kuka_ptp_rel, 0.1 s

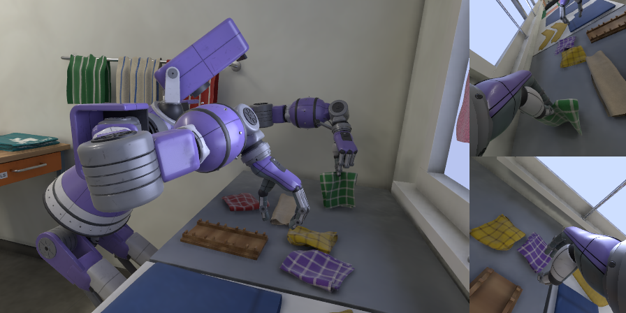R joints 131 61 -81 136 -116 90 -103, 471 -170 894, 0 0 -100, 100 -5 0, 45, tips 15 17 124, 21 76 125, 4 77 125, -12 77 122. L joints 137 45 -94 58 126 -78 -61, 632 257 910, 0 1 -100, -29 96 2, 0, tips 14 -38 125, 17 -52 126, 6 -45 63, -10 -43 56. Torso joints 261. Base. Camera 503 -798 1157, -22 95 -21, 97 23 6

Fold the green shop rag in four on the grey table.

R: PTP_REL {A1 -0.22, A2 0.04, A3 -0.15, A4 0.01, A5 -0.25, A6 -0.15, A7 0.03}
L: PTP_REL {A1 -0.39, A2 -0.04, A3 -0.71, A4 1.42, A5 -0.27, A6 1.44, A7 0.75}
SET_torso({t1 1.4})
